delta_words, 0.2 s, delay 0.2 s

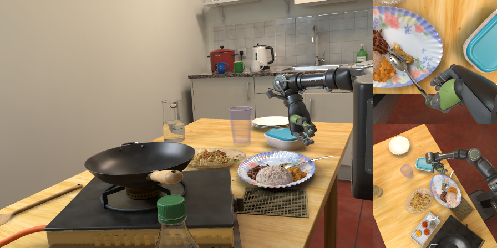R 380 316 1133, 32 38 -87, -1 92 39, 24, tips 17 29 113, 26 70 114, 7 70 114, -12 46 64, -26 44 58. Camera 401, -2 21 98, 100 8 0

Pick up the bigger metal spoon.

R right 19 down 32 near 6 tipnear 3 cw 1 tipright 1 close 4t499501500i500500500m500500500r500500500l500500499
